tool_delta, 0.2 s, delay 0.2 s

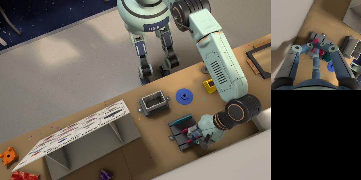R 143 847 131, -43 88 -18, -38 0 92, 0, tips 0 -8 146, 5 4 145, -4 4 145. Base. Camera 955, -9 93 37, 100 10 0

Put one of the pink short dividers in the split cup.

R517501467515522483537t500527480i468481469m530481469 B500500500
